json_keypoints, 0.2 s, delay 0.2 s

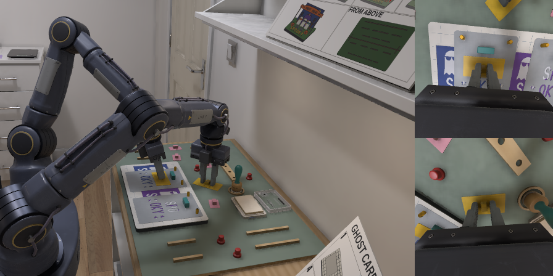R 568 23 24, 0 0 -100, 73 -68 0, 23. L 426 60 42, 26 0 -97, -1 -100 0, 11. Base. Camera 185 -1009 626, 31 87 -39, 95 -31 7
{"right": {"points": [568.2, 22.4, 143.6, 552.5, 37.4, 23.6, 584.0, 7.8, 23.6]}, "left": {"points": [395.1, 60.5, 157.8, 425.9, 44.6, 41.9, 426.1, 75.6, 41.8]}, "base": [0.0, 0.0, 0.000]}

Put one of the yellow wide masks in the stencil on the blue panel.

{"right": {"points": [567.8, 21.8, 144.1, 556.5, 32.7, 24.1, 579.2, 11.3, 24.0]}, "left": {"points": [394.5, 60.7, 157.2, 425.8, 37.0, 41.6, 426.1, 83.0, 41.3]}}
